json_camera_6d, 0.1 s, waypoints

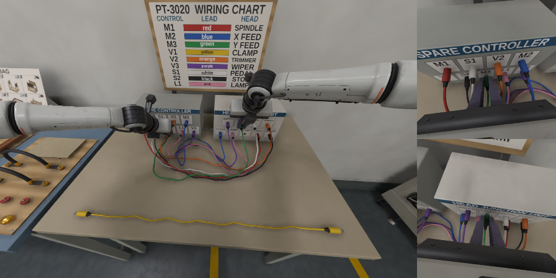R 142 -59 598, 3 29 96, 100 4 -4, 14. L -188 -31 653, 9 11 99, 100 -1 -9, 14. Base. Head 3 44. Camera 487, 0 -72 -69
{"right": {"position": [0.142, -0.059, 0.598], "rotation": [0.056, -0.957, 0.285, 0.998, 0.045, -0.045], "gripper": 0.014}, "left": {"position": [-0.188, -0.031, 0.653], "rotation": [0.004, -0.993, 0.115, 0.996, -0.007, -0.091], "gripper": 0.014}, "base": [0.000, 0.000, 0.000], "head": [0.054, 0.768]}

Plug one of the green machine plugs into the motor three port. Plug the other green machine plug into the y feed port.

{"right": {"position": [0.144, -0.072, 0.612], "rotation": [0.052, -0.960, 0.277, 0.998, 0.040, -0.049], "gripper": 0.000}, "left": {"position": [-0.187, -0.044, 0.667], "rotation": [0.003, -0.994, 0.108, 0.996, -0.007, -0.091], "gripper": 0.000}, "base": [0.000, 0.000, 0.000], "head": [0.048, 0.766]}
